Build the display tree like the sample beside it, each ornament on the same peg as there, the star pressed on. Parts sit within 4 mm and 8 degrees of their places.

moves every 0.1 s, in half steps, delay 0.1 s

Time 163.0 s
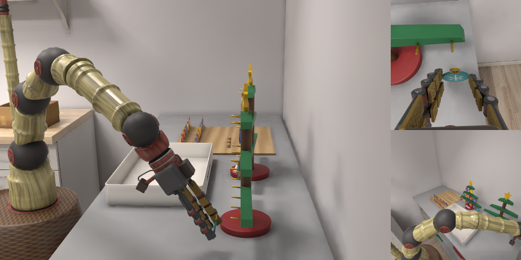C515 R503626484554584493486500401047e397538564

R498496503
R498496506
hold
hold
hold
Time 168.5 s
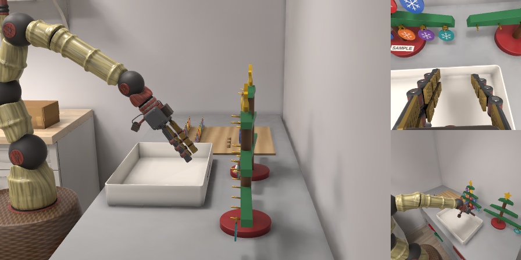C515 R489612584560580492487500401056e356513614

R492496613
R492496613501498498500
R491496614501498498500
R491496614
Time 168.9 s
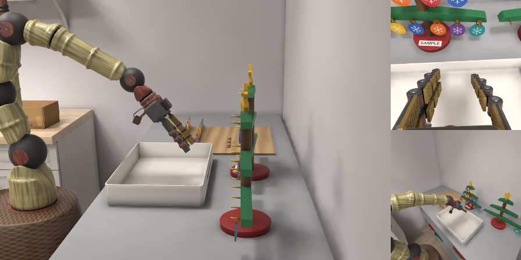C515 R487611608561579492488499401056e350513616

R491498611502500497500
R492496613
R491498611501498498500
R491498611
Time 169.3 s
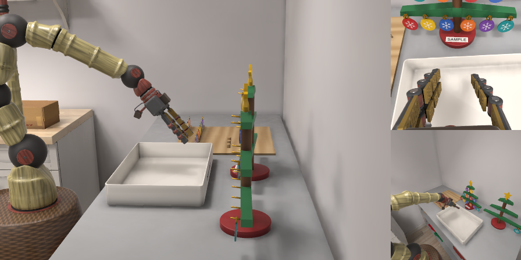C515 R485611632563578492488499401056e349514616

R491498611503498499500
R493502611504498498500
R492506610
R492510610501498498500
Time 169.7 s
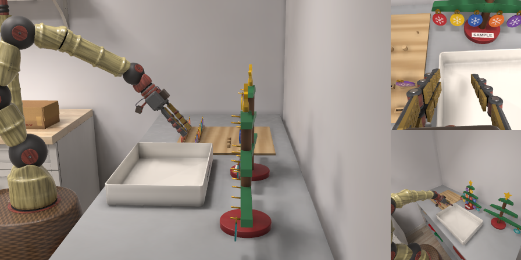C515 R484612656564577492488500401056e353516618

R491514607
R493518597
R492518584
R494516566
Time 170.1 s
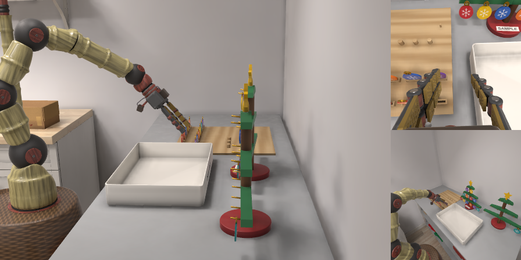C515 R482616678564576492489499401056e361518625

R494512552
R496508531
R498502518
R497500508
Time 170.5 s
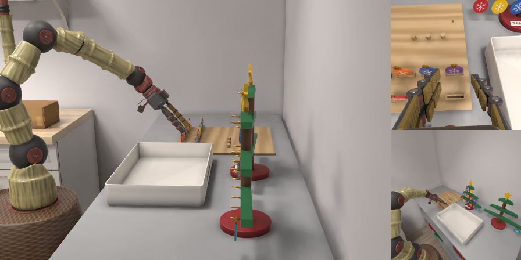C515 R482618688564577492489499401056e365520630

hold
hold
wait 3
R499496494
R500496493
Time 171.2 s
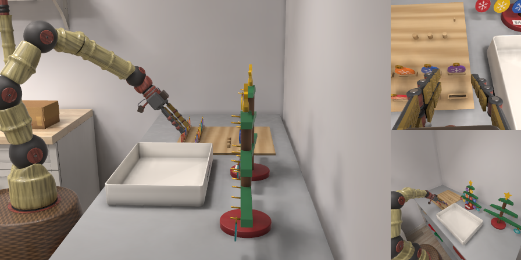C515 R481619689564577493489500401056e366520631

hold
R498498496
hold
hold
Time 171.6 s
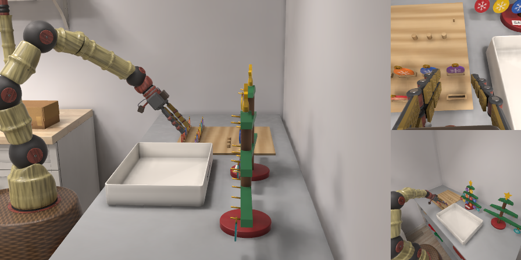C515 R482619688564577493489500401056e366520631

R501504498
R507512497
R517530497
R524542497
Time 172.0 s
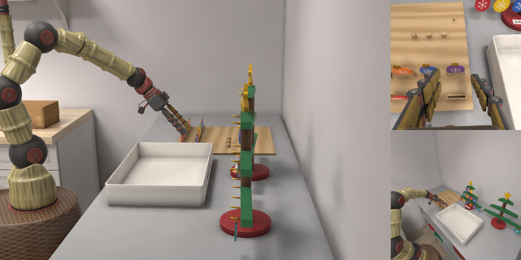C515 R482620688564577493489500401056e367521631

R528550497
R529546496
R525534495501500498500
R518524495
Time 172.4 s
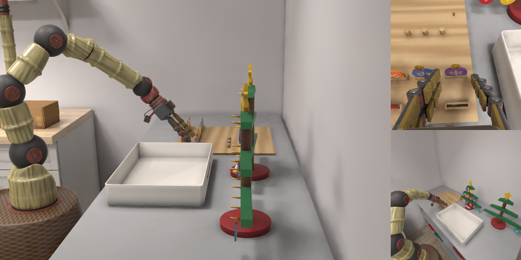C515 R488631688564577493489500401056e373524636

R512516496
R509510497
R505504496
hold
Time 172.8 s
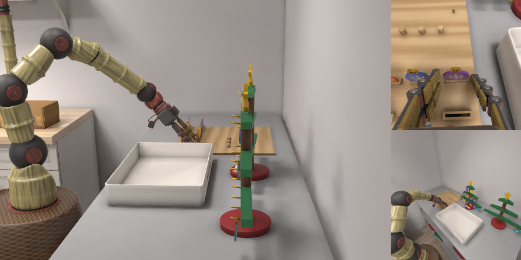C515 R492635687564577493489500401056e377527638

hold
R498496499500500500488
hold
hold
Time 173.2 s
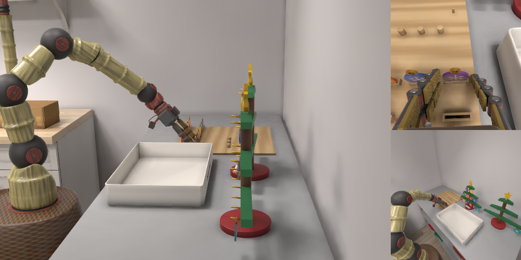C515 R492636687564576493489500401056e377527638

hold
hold
hold
hold
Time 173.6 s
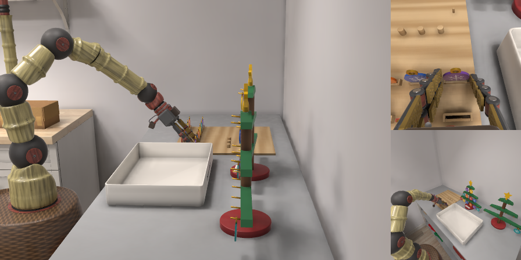C515 R492636687564577493489500401047e377527638

hold
R498496496500500500496
hold
hold
R498496499
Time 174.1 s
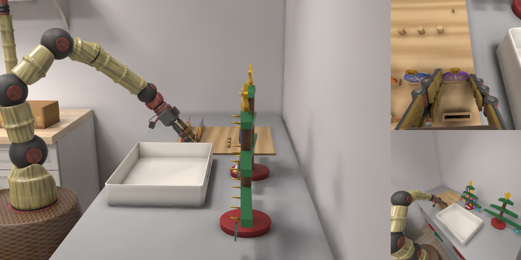C515 R492636687564577493489500401047e377527638

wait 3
R499488497
R499476497
R497460498
R497446498
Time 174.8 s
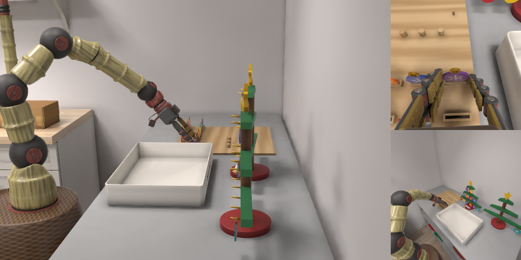C515 R492633687564577493489500401047e376526637

R498424499
R499410497
R499404487
R498412474
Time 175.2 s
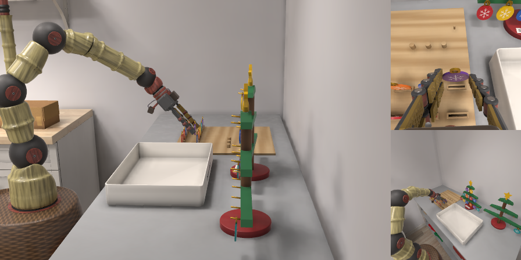C515 R492617687564577493489500401047e372522634

R501432452
R501456431502500501500
R502482407501502503500
R500494392
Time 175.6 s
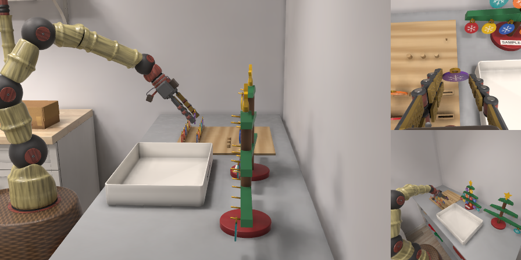C515 R492605676564577494489501401047e366517627

R501504387499502502500
R499504386
R501504387498502503500
R501504387499502504500
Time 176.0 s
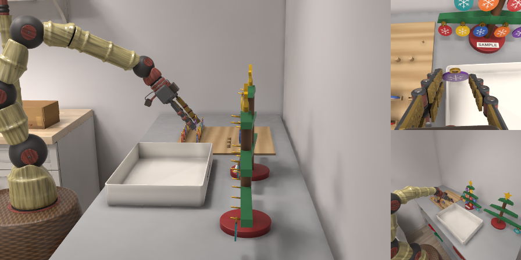C515 R493606652562578493489501401047e359516621

R502504386
R500504385499502502500
R499502386499502502500
R501502387498502503500
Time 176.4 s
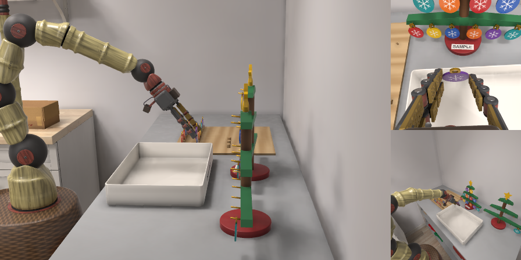C515 R493608629561579493488501401047e355514617

R502504386498502503500
R502506386
R499506386501502503500
R499502386
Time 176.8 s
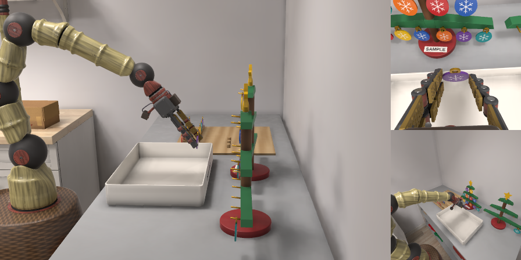C515 R494609605559580493487501401047e356513616

R501502387498502503500
R501504387498502503500
R501504387
R501504387499502502500
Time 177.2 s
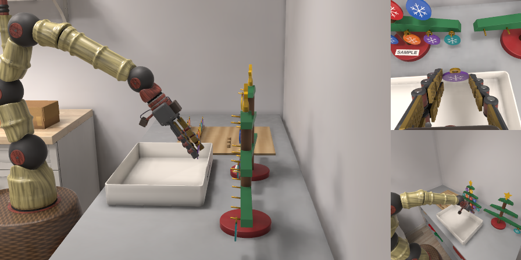C515 R494610582557582493487501401047e361514613

R501504387498502503500
R499504389
R499504389499502502500
R499504389499502502500
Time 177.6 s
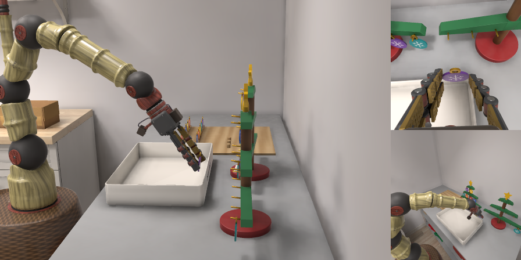C515 R495612558556583493486501401047e368515607

R501504390498502503500
R501504390498502503500
R501504390499502502500
R503506391499502502500
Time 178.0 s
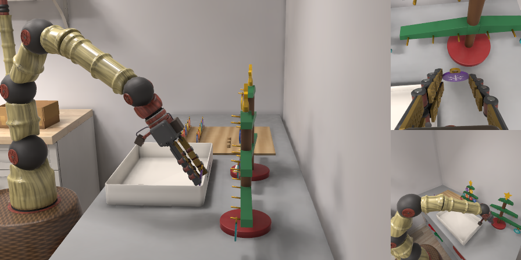C515 R496614534554584493485501401047e377518597

R508512395
R516522400499502502500
R522528413
R523532429
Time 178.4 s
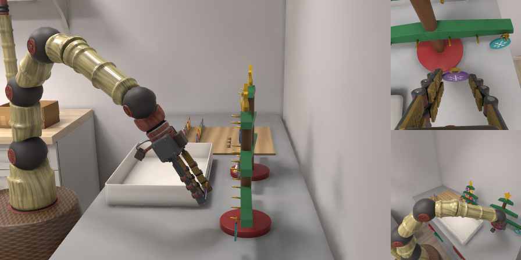C515 R499618512552585493485501401047e386524584

R521528447
R520522463
R514514478
R509508487
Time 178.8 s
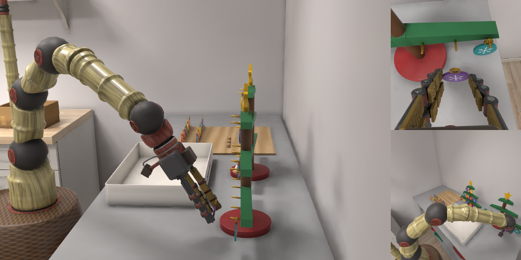C515 R504624501552585493485501401047e394531575

hold
hold
hold
hold
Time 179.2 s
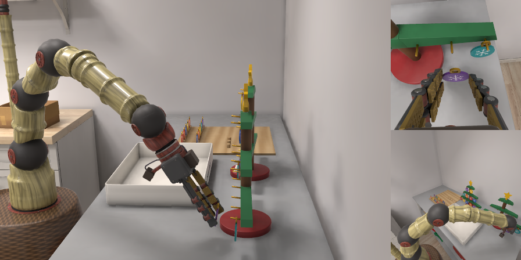C515 R504625500552585492485500401047e395533573

hold
R497496505
R497496505
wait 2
R506496502
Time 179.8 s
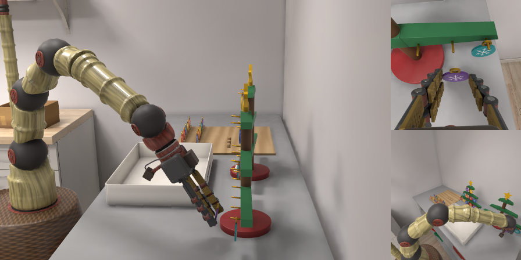C515 R504625500552585492485500401047e395532573

R513496502
R522498500
R527498499
R527496499498502499500
